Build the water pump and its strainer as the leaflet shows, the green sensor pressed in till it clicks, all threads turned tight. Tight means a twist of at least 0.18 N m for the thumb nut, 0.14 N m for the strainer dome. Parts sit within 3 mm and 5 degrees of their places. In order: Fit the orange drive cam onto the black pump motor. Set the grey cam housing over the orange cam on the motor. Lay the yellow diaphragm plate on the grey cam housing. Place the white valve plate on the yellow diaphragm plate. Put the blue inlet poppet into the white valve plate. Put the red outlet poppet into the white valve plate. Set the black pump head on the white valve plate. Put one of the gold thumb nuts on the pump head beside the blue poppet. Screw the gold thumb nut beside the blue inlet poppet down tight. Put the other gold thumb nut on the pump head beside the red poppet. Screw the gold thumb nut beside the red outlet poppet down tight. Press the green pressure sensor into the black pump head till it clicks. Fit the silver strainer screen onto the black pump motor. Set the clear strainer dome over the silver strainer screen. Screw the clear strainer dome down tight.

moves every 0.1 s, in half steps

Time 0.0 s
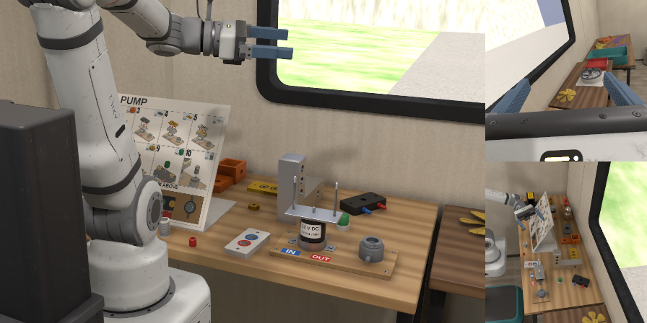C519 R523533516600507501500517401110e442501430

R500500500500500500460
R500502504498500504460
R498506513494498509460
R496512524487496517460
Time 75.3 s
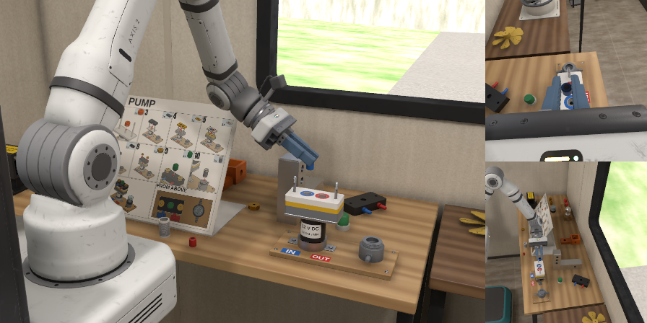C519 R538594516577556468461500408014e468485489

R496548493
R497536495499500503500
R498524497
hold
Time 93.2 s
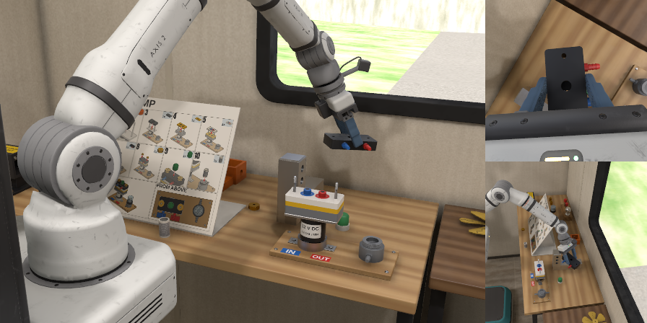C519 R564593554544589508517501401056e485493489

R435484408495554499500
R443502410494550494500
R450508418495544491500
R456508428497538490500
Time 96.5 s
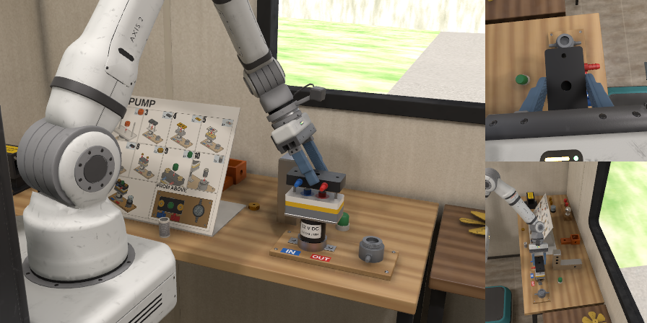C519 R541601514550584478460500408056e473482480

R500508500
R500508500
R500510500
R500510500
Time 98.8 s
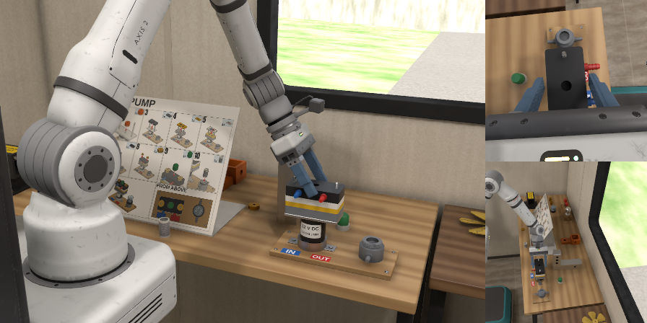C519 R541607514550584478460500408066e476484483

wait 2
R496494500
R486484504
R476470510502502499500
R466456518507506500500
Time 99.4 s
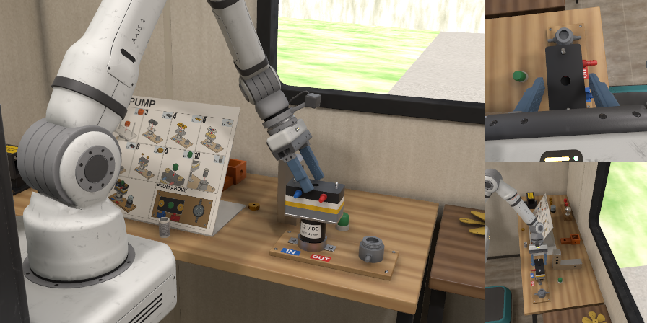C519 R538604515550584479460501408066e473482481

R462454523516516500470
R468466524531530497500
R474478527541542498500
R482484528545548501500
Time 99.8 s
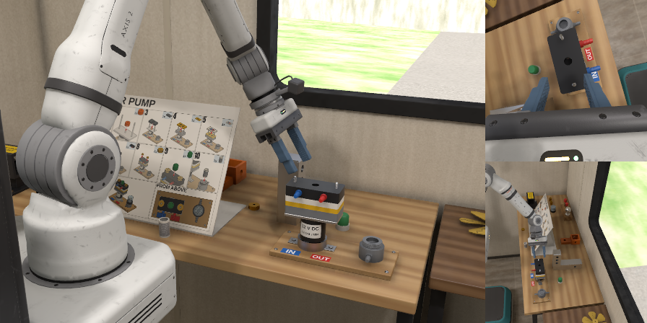C519 R531596520547587487442519421047e466477476

R483486527545550501500
R483488522543550502500
R484490519542552503500
R487494517538556505500
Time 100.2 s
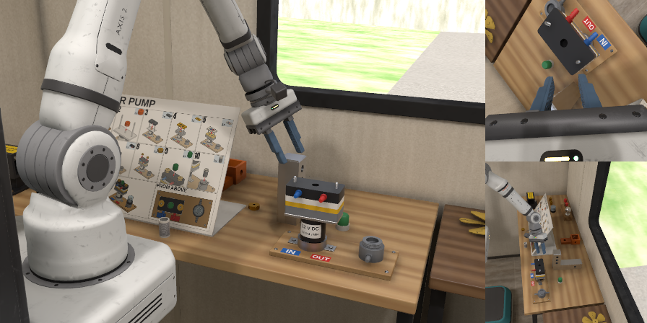C519 R528593526543590499418539459036e464475472

R488496514535558507500
R488498514533558508500
R487500513529560508500
R486502511525562510500
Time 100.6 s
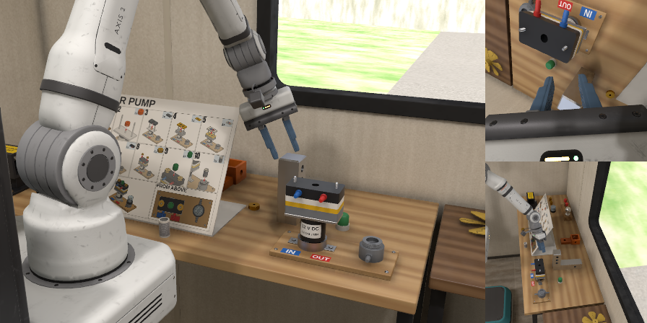C519 R525593529539592503408538508036e463475472

R485506514523562512500
R485508514522562513500
R483508515518562515500
R483510518517562516500
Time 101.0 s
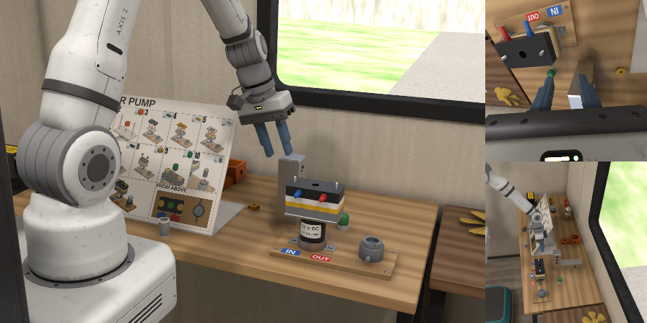C519 R521594532531595502421525556036e464476474

R484514519517562516500
R483516522515564517500
R482516525513564518500
R481518530510564520500
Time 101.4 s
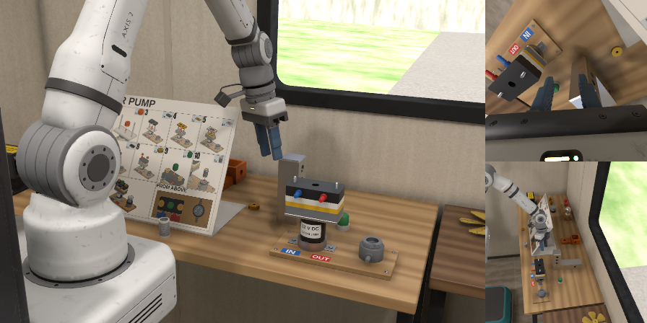C519 R517598537519598501454508589036e467479478

R481520535510564520500
R481520537507564519500
R481520537505562520500
R482520539506562522500
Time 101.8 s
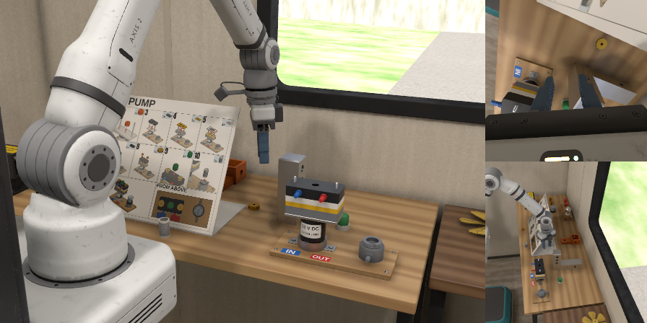C519 R513602545504600500501500600036e471484485

R483522541505562523500
R484520540502558522500
R485522542501552521500
R487524541498544520500
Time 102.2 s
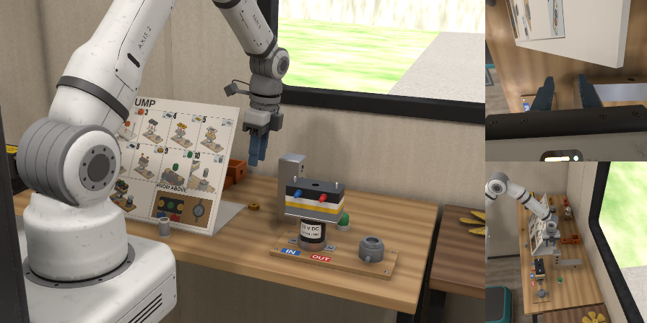C519 R510607554488599504544502590036e476490492

R490526537497534518500
R492530533498518513500
R494526525500506507500
R496514512
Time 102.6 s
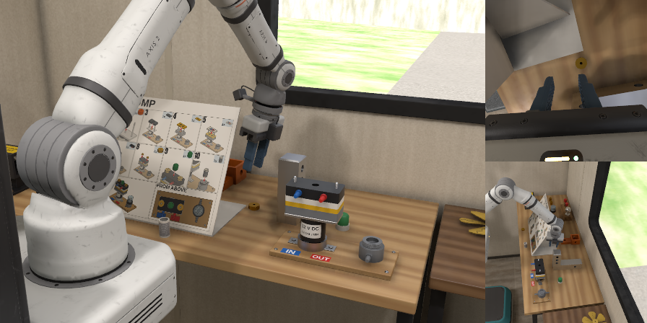C519 R508613561479598504557509582036e480497498

hold
hold
R502498499
R503500505502496499500
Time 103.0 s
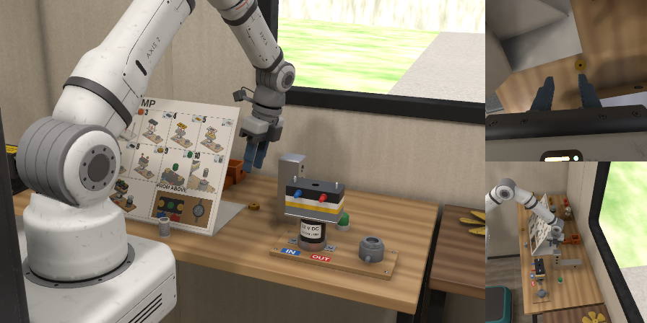C519 R508613561479598505557508582036e480497498

R507500519505492492500
R509508530507488489500
R506528529505490490500
R504546518503492493500
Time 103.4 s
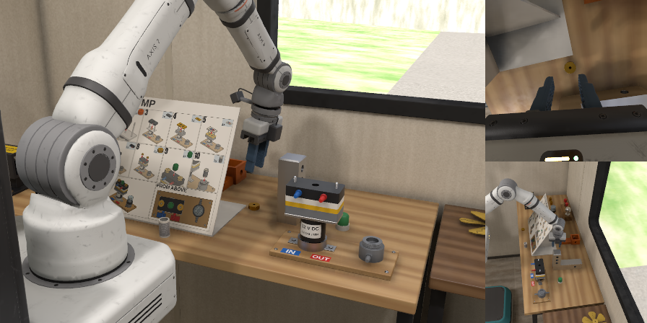C519 R509616566485599507552502586036e479500501

R503556510502496496500
R502558503
R500556500
R499552498
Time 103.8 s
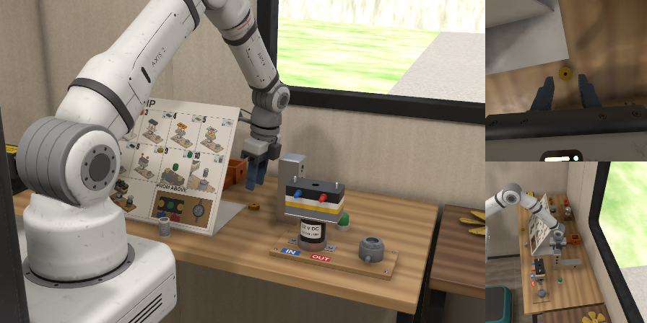C519 R509629568486599508550500587036e482506506

R499546498
R499540498
R499534498
R499526498
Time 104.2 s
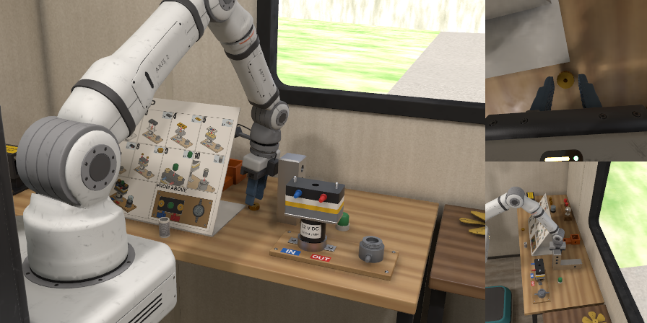C519 R509638567486599508550500587036e484512509

R501520497
R502512499
R500506500
hold
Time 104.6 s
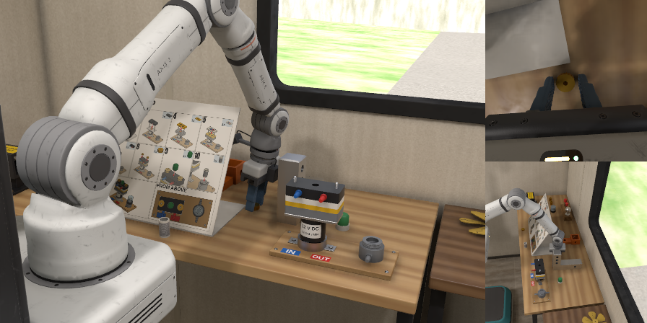C519 R509641567486599508550500587036e485514510

hold
hold
R500498500500498500479
hold
hold
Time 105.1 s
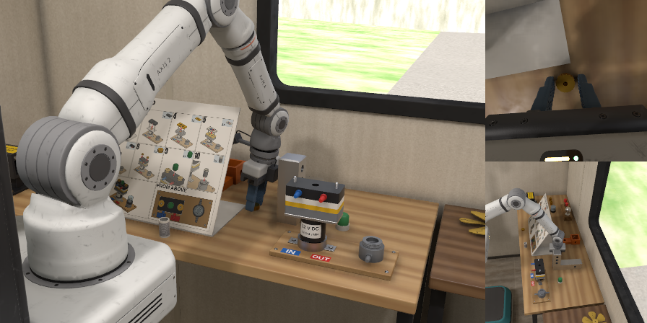C519 R509641567486599508549500587029e485514510

hold
hold
hold
R499494498
R499480498
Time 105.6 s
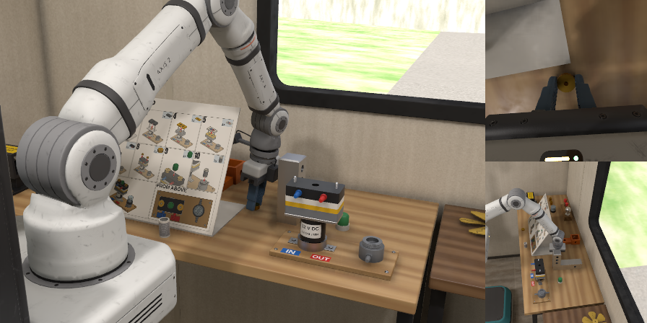C519 R509641567486599508549500587026e484513510

R499462498
R495442499496494500500
R492426495493490500500
R493416492491490501500
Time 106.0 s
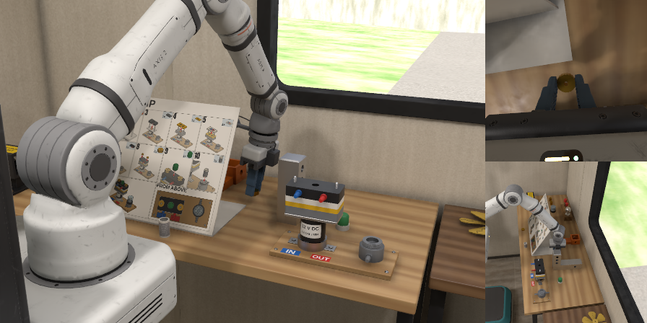C519 R508629567486599505546502589026e481507507

R496412486489494502500
R503414477490498503500
R506416471491504505500
R504416467493508504500
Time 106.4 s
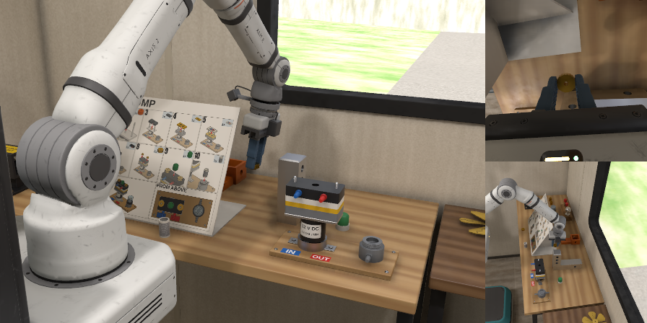C519 R509610562484599498545509589026e478497500

R502416464494508501500
R498420462495510499500
R497422457496514498500
R497424448501518495500
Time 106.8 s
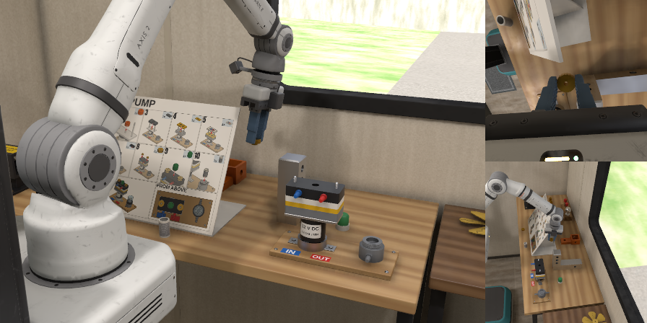C519 R509592554484599496552512585026e473487489

R498428438505524490500
R502434422511532487500
R510450412516540483500
R522478409519550481500
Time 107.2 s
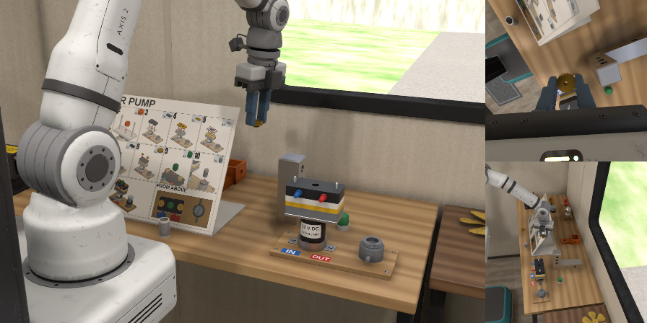C519 R509579538494600507571499570026e463474469

R533504419518558484500
R543522439518562491500
R547532455515560498500
R547536462508556505500
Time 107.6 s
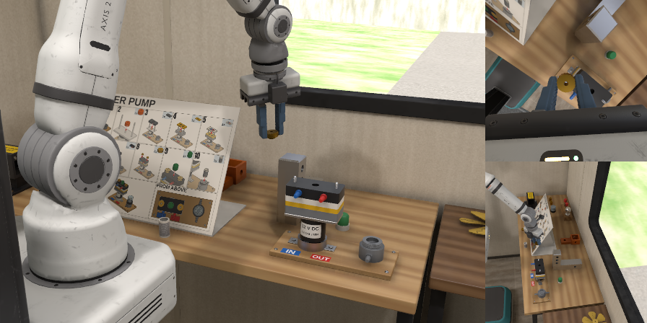C519 R518582523507598520594487531026e460470459

R541538468502552511500
R537536475498544513500
R531536479497536514500
R525536483496530512500
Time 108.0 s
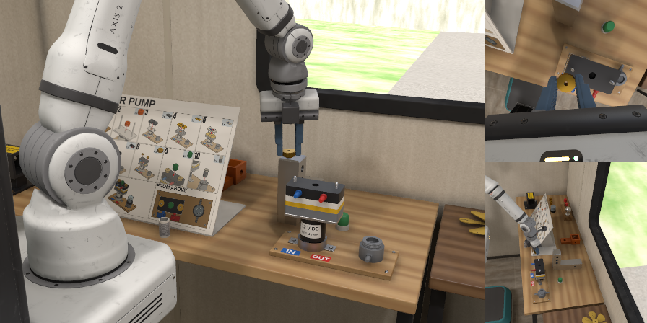C519 R526590517505598518600496497026e468473461

R519536489496522509500
R510532494499512505500
R503524498498506501500
R499512498
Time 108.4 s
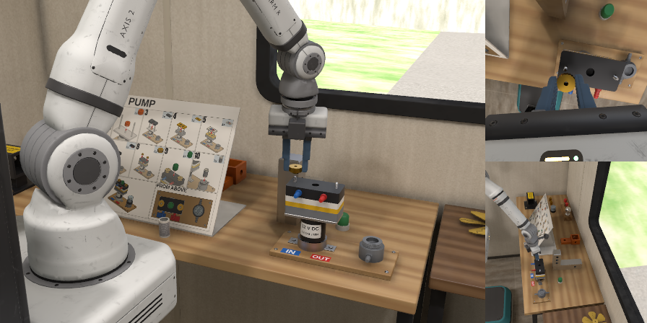C519 R529597516502599516599500486026e474476465

R499502498500500500500
hold
hold
R499500503
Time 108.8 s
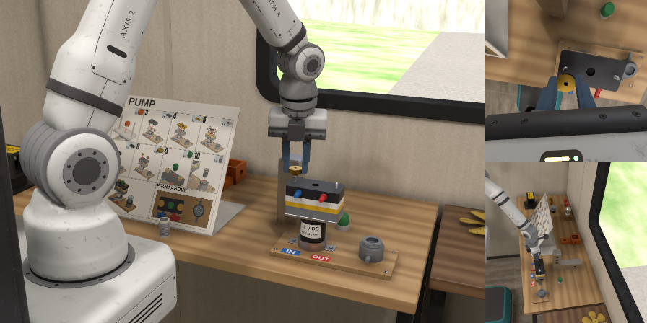C519 R529598515502599516599500486026e474476465

R501500506
R502502508
R501502509
R501500509
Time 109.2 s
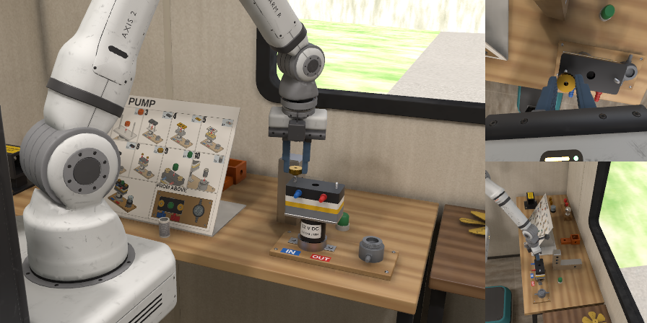C519 R529598517502599516599500486026e475477466

R501500509502500499500
R501502509
R501504506
R500506504
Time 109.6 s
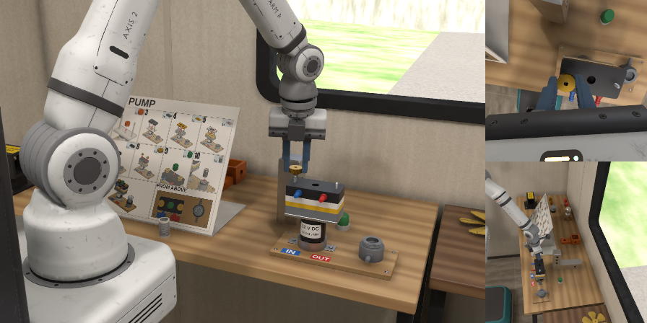C519 R529599519502599516599500486026e475477467

R499508503
R500508500
R500508500
R500508500
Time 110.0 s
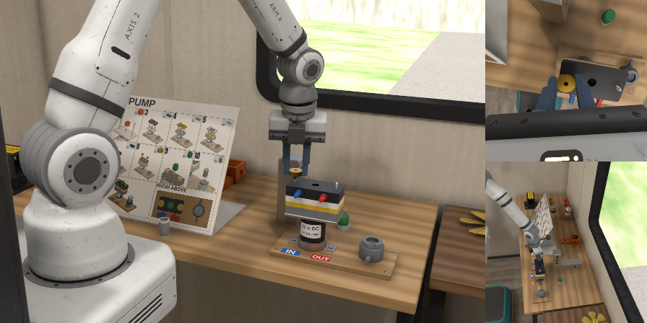C519 R529601519502599516599500486026e476478468

R500508500
R500508500
R499508498
R500506500
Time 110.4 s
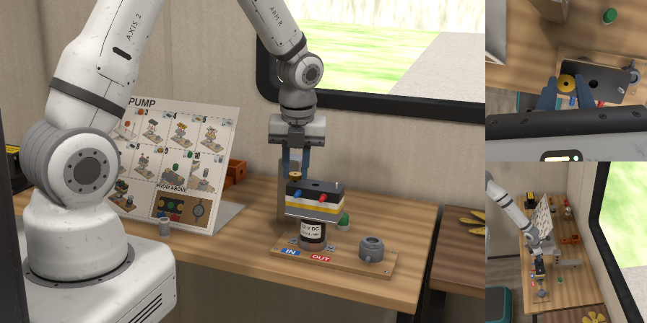C519 R529602519502599516599500486026e477478468

hold
hold
R500500500
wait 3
R500500500500500500511
hold
hold
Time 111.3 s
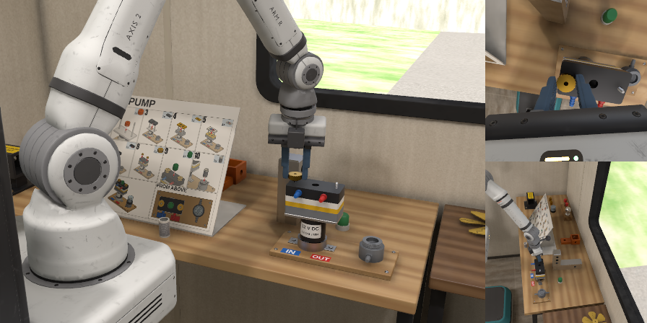C519 R529602519502599516599500486028e477478468

hold
hold
hold
R500496500
R500484496
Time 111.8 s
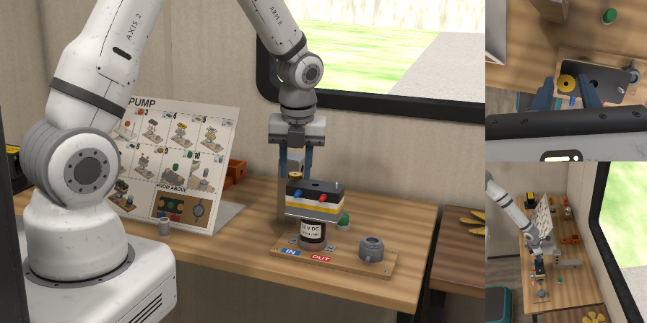C519 R529602519502599516599500486037e477478468

R499470491500498500506
R498462489499486498500
R498464492498472497500
R499478498498456492500
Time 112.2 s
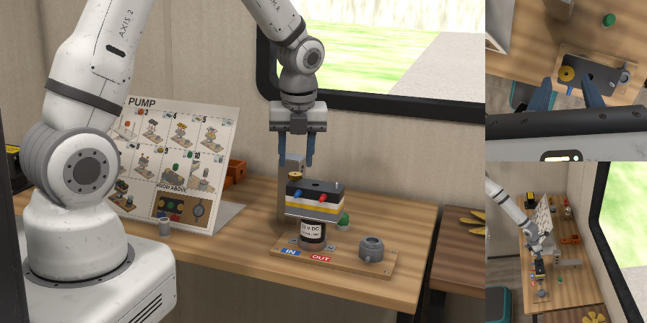C519 R529594517502599516600498501043e473476465

R498490501497442490500
R499496503495436491500
R499498503496434493500
R500500504498432492500
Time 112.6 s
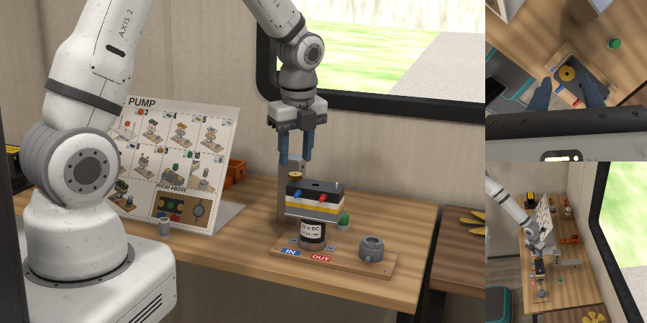C519 R529594518501599514588492548043e473476465

R499500505498432492500
R498500504496434493500
R499500503496434493500
R499500503498432492500
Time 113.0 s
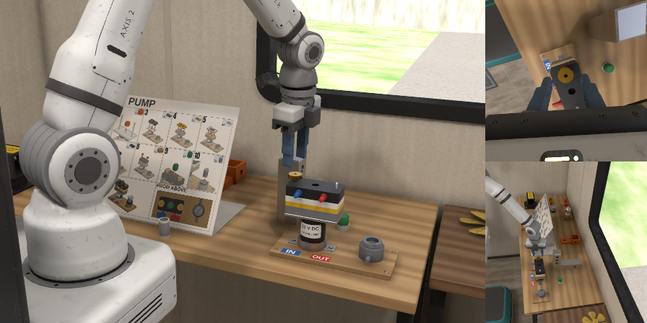C519 R529594519501599511553490584043e473476466

R499500503498432492500
R499500503496434493500
R499500503497434495500
R499498503497432495500
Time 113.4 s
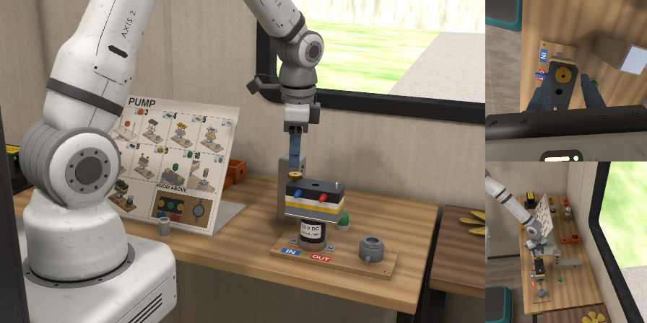C519 R528594519500600509504491599043e473476467

R498498504497432495500
R498500504497432495500
R500500504497432495500
R499498503498434497500
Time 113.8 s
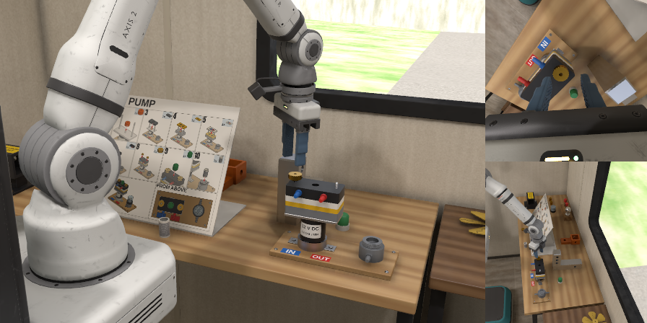C519 R528594520500600507454494589043e474477468

R499498503498434497500
R499500503498432497500
R499500503498432497500
R499500503498432497500
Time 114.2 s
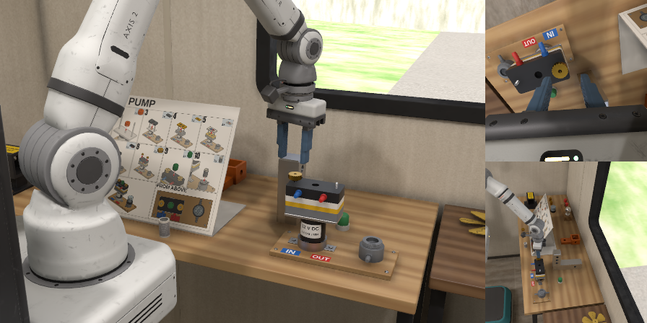C519 R528593521500600505416497555043e474477469

R499498503498432497500
R499498503496434498500
R499500503496434498500
R500500504496436498500
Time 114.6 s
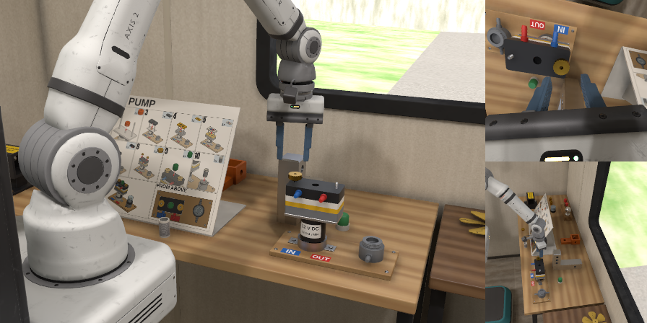C519 R528593522500600502400500507043e474478470

R501498502499440498500
R501498502499448498500
R500500500497458499500
R498500501498466501500
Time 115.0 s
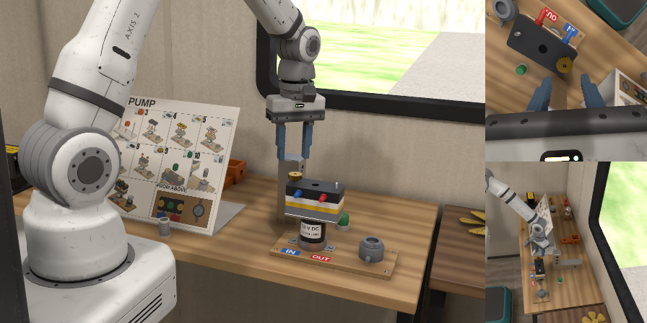C519 R528593522500600500404500471043e474478471

R498500501500474500500
R500498500
hold
R500500500500500500500
hold
